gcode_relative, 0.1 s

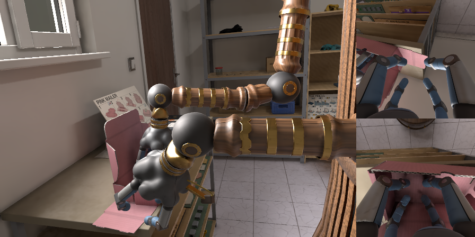R 554 -18 24, 13 0 -99, 72 69 10, 50, tips 0 -34 178, 35 3 179, 0 36 179, -36 0 179. L 482 256 89, 58 -33 -74, -49 59 -64, 69, tips 0 45 179, 44 0 179, 0 -44 179, -44 0 179. Base. Camera 202 806 454, 29 -92 -25, -96 -28 -8

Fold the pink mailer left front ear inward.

T1 G91 G1 X-3.2 Y0.1 Z0.1 A0.2 B-0.2 C0.4 S58.6
T1 M100 (thumb) 0.0 -0.9 0.1
T2 G91 G1 X-5.5 Y4.2 Z-4.6 A2.2 B-2.4 C1.2 S69.7
